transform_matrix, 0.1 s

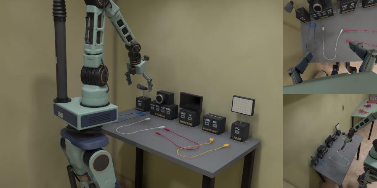R 403 98 286, 39 22 -90, 27 -96 -11, 138. Base. Camera -739 -1266 687, 63 74 -24, 77 -64 3
matrix: 0.880 0.273 0.390 0.403 0.201 -0.956 0.216 0.098 0.431 -0.111 -0.895 0.286; gripper: 0.138
base: 0.000 0.000 0.000

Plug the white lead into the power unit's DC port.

matrix: 0.855 -0.159 0.494 0.442 -0.243 -0.964 0.109 0.039 0.459 -0.213 -0.863 0.273
